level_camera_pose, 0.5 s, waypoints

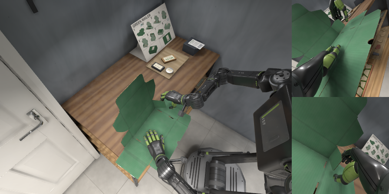R 128 851 549, -22 96 18, -75 -28 60, 50, tips 15 14 124, 21 79 125, 4 79 125, -13 80 122, -28 82 109. L 62 947 303, -9 97 24, 25 26 -93, 30, tips 56 -104 74, 27 -143 96, 4 -153 102, -17 -144 97, -40 -123 85. Base. Camera 1770, 0 82 58, 100 0 0
R532713387478596518425472560050t500500500i500500500m500500500r500500500l500500500 L515737326491597524525526407030t500500500i500500500m500500500r500500500l500500500 B500500500

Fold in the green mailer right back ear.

R523714375478596518425472560050i500500501m499500500 L516740324494598517527518406015i500501502m496525520r500499500
